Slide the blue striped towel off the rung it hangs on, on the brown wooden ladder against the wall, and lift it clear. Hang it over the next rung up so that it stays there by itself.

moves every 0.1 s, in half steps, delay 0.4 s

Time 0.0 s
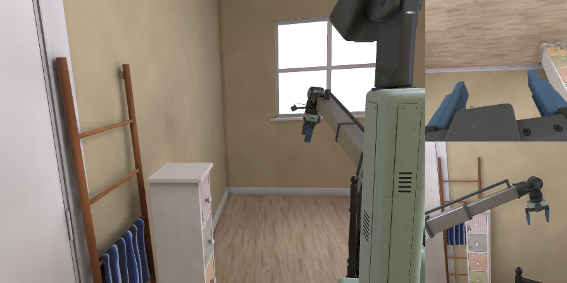C510 R614573634484597520485518403094e623527600

hold
R491500491502496498500
R479498479506488499500
R460496460510480498500
R443496445513472496500
R433498433517468494500
R433498431517466494500
R432496429517464492500
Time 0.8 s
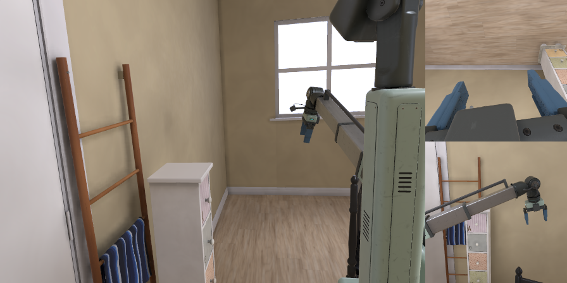C510 R609573630484596523493522403094e620527594

R429494431519464493500
R429494431519464495500
R428496429517464494500
R430496429517464494500
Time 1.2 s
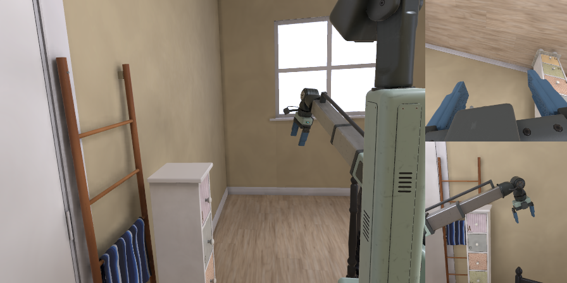C510 R597572618482594529514532406094e611528581

R431496431517466494500
R429496431517466494500
R429496431517464494500
R430494429517464494500
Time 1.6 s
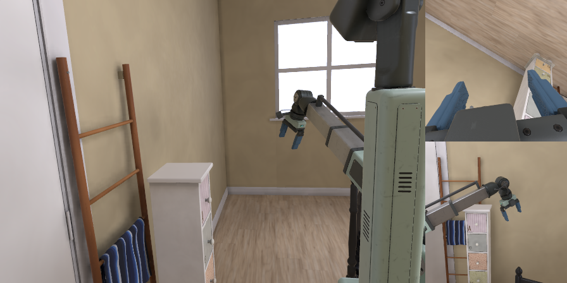C510 R582571603478591536539542418094e600529562

R428494427517464494500
R428496429517464494500
R428496429519464495500
R430496429517466494500
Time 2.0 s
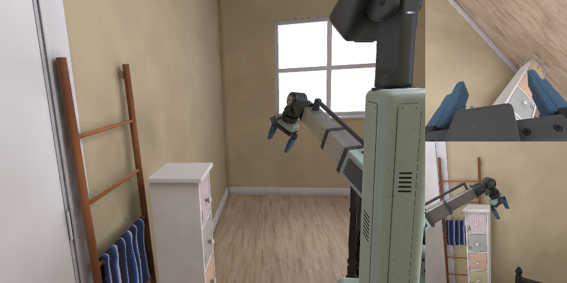C510 R568570589472587541560549437094e591531546

R428494427517464494500
R428494427517464494500
R430496429517464494500
R426496426517464494500
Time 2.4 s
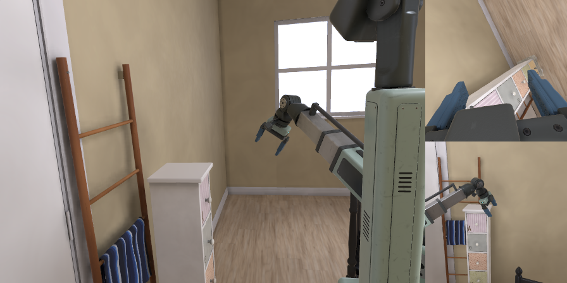C510 R553569574465583545576553461094e582533530

R428496427517464494500
R428496427517464494500
R430496427517464494500
R428496425517464494500
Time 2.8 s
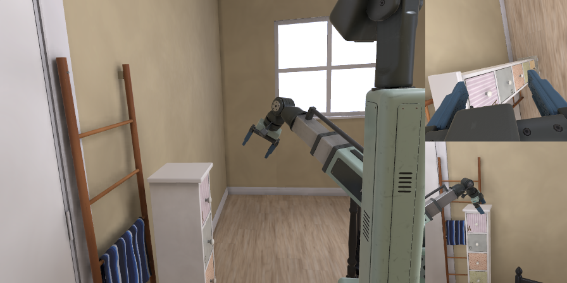C510 R536568557457578544585552492094e571535512

R428494427519464497500
R428496429519464497500
R430498429517464494500
R431500431517464494500
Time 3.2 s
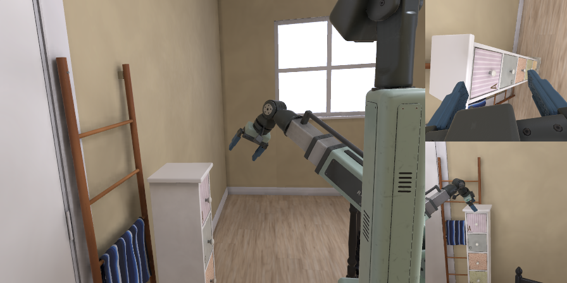C510 R523567543450575542586548517094e565536503

R433504435517464494500
R432508439517464494500
R435510446517464494500
R429518445517464494500
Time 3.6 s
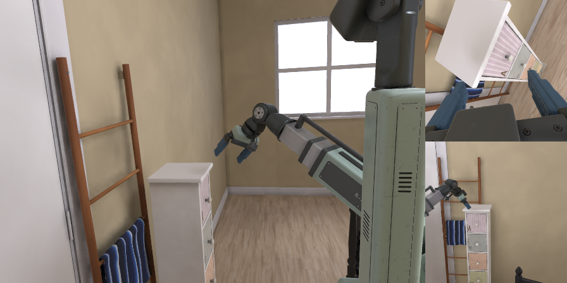C510 R508567529442572538580540544094e556537491

R425526444517466494500
R417534447517464494500
R416542453517464494500
R419550462517464494500
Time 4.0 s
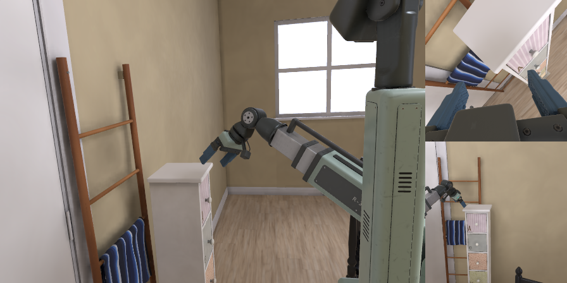C510 R494568516436570532567530568094e548540484

R420554466517464492500
R425554475517466494500
R427554475517466494500
R440548479513472496500
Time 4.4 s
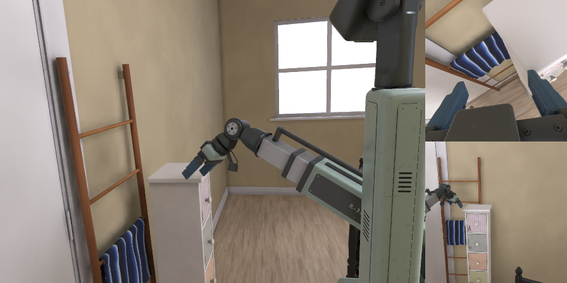C510 R477576506432570524548517586094e535545479

R456536485510480498500
R475520492506488499500
R491508495502494498500
hold
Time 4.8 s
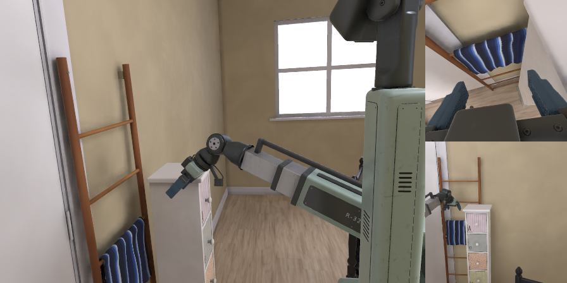C510 R461588500431570516526504597094e522555478

hold
R498502502
R487516504500500498500
R473534508499500496500
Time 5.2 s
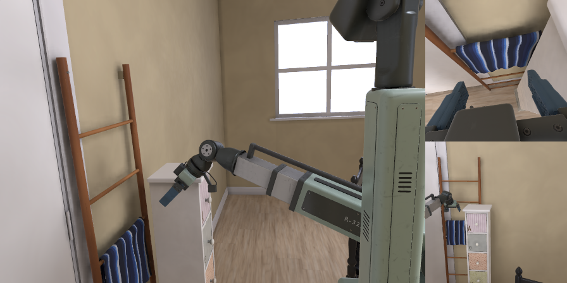C510 R456592499430571513518500598094e516559478

R456552514499500494500
R443568518499500494500
R435578519497500491500
R435580519497500491500
R437578519499500492500
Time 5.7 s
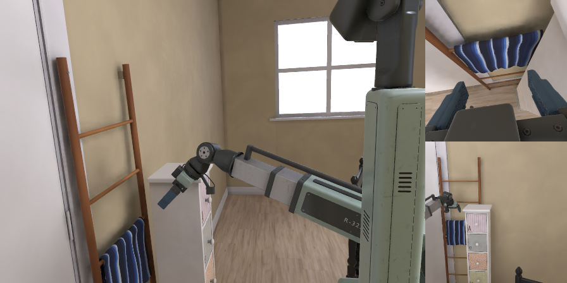C510 R454595499432572513518500598094e513561479

R437580519499500492500
R439574517497502491500
R443566516497502491500
R452554513499500494500
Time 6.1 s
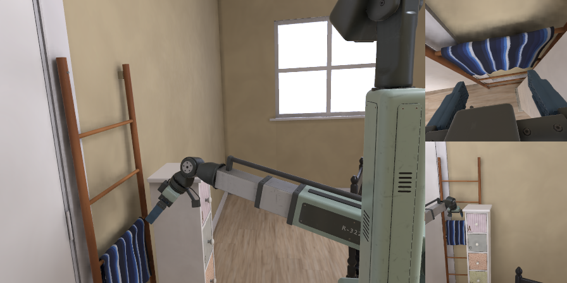C510 R441610503435575512518500598094e499571484

R462540509501500496500
R467534507501500496500
R467530507499500496500
R467528505
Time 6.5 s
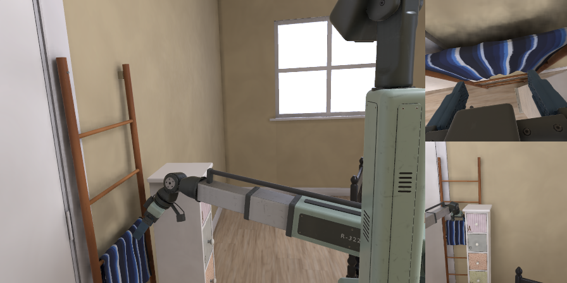C510 R428626507440579511519501598094e484583488

R471526504498500498500
R483516504500500498500
hold
R500500500
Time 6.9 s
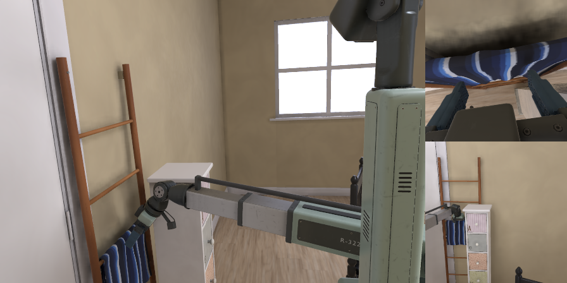C510 R420633509443581511519500598094e475588491

hold
hold
hold
hold
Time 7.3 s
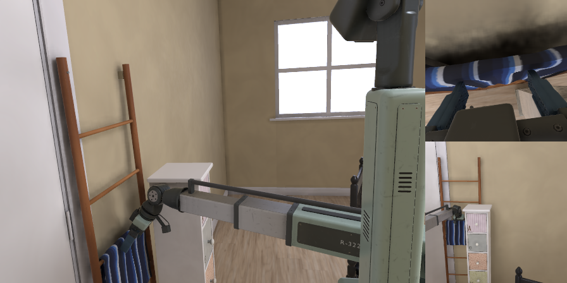C510 R416637509444582510519500598094e471591491

hold
R498498502
R496498501
R496498501
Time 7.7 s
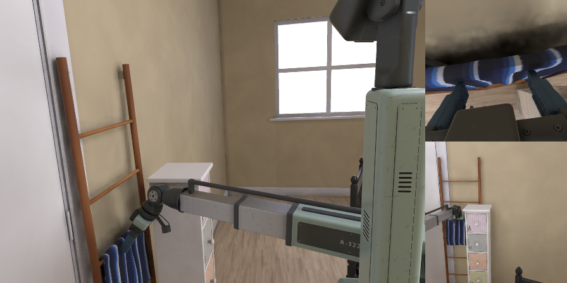C510 R416637509444582511519500598094e471591491

R494502501
R490508502
R483518504
R479524503
R475526504
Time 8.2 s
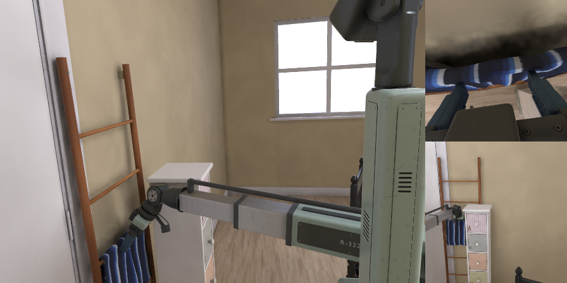C510 R416637509444582511519500598094e470591492

R473526504
R475526504
R477524503
R483516504
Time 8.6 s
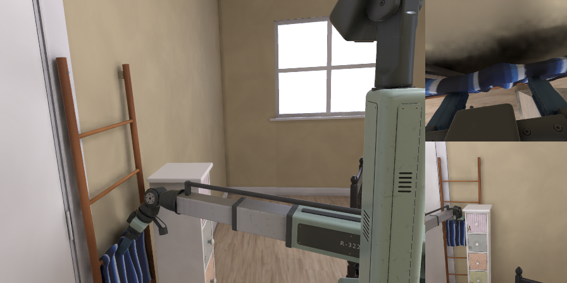C510 R413640510444582510519500598094e468594492

hold
R494502501
hold
hold
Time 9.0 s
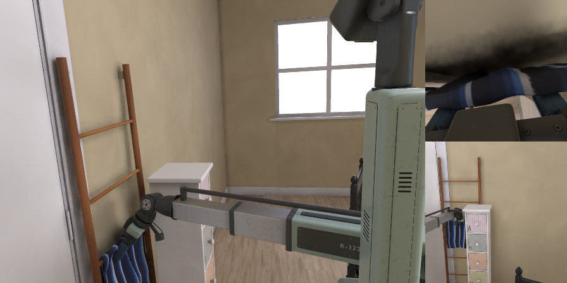C510 R409645511444582511518500598094e464599493

hold
hold
hold
hold
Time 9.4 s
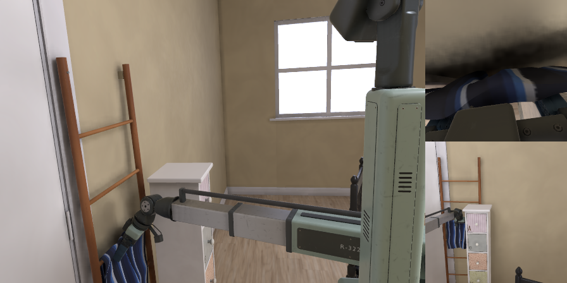C510 R409646511443582510518500598094e463600493

hold
R515498496500500500500
R529492492500500502500
R540476492501500506500
R540460492502500510500
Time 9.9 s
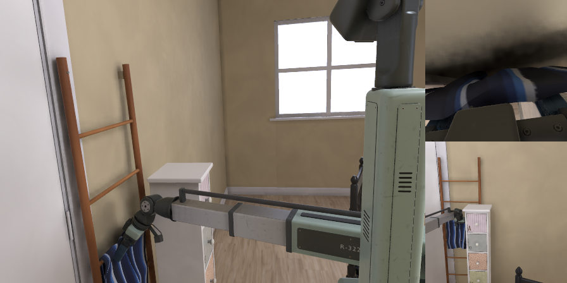C510 R409646511443582510518500598094e463600493

R533446495502500514500
R523440495502500514500
R502446500502500514500
R486454502504500513500
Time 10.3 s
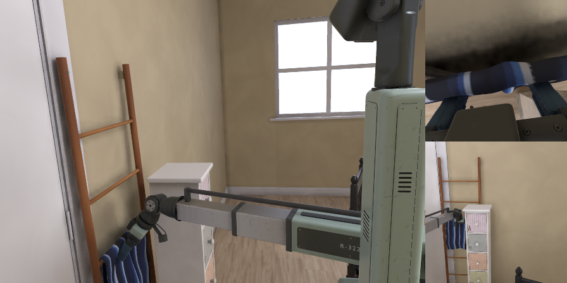C510 R413644510441580511518500598094e469598492

R475476504503500509500
R475496502
R483504504
hold
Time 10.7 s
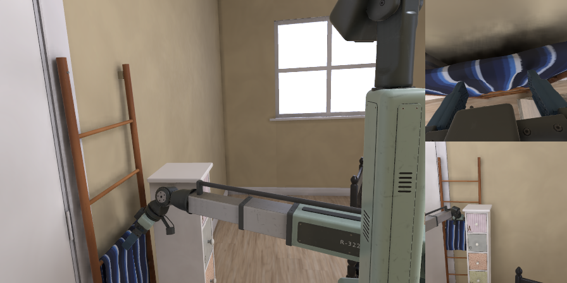C510 R418633509434574512518501598094e478592490

hold
hold
hold
hold
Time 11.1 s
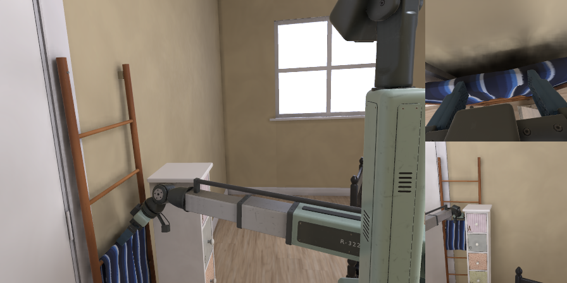C510 R414630510431571513518500598094e475590490

hold
R498502500
R498504500
R496504499
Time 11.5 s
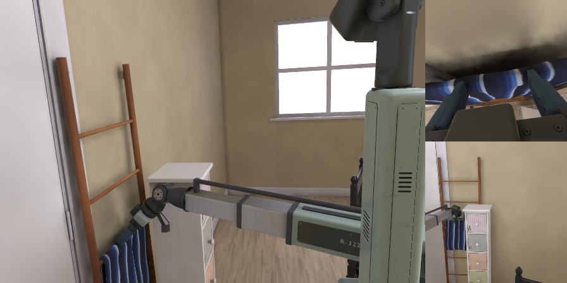C510 R414630510431571513518500598094e475590490

R496504501
R496504501
R496504501500500500490
R496504501500500500490
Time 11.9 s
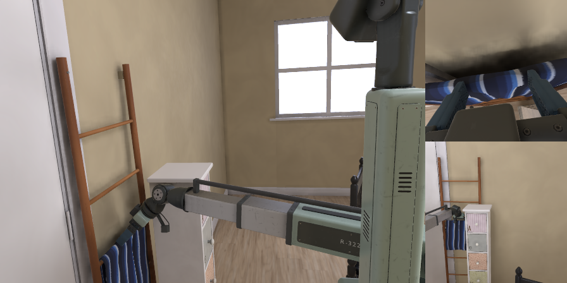C510 R413630510431571513518500598094e475591490

R496504501500500500490
hold
hold
R498504500500500500490
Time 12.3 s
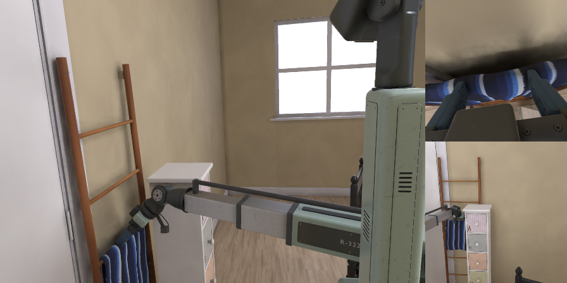C510 R413631510431571513518500598094e474591491

R496504499500500500490
R496504501500500500490
R496504501500500500490
R496504501500500500490
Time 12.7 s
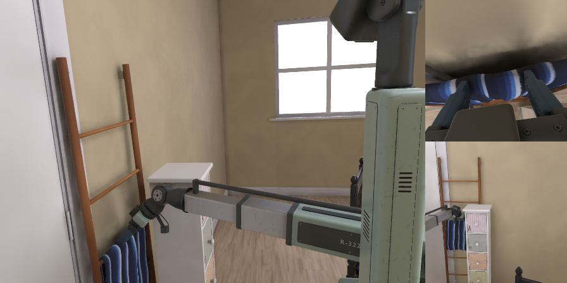C510 R413631510431571513518500598084e474591490

R496502501500500500490
R496502501500500500490
R496504501500500500490
R496504499500500500490
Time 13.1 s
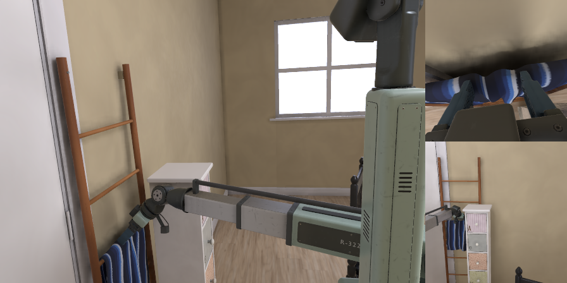C510 R413631510431571513518500598073e475591490

R496504499500500500490
R496504501500500500490
R498504502500500500490
R496504501500500500490
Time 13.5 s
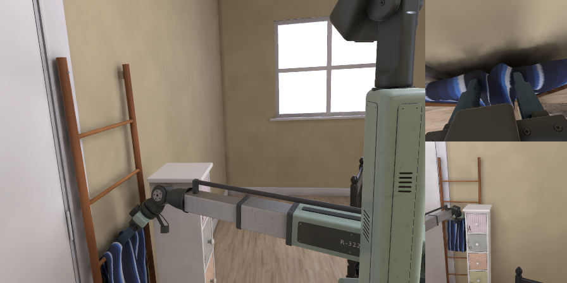C510 R413631510431571513518500598053e475591490

R496504501500500500490
R496504501500500500490
R496504501500500500490
R496502501500500500492
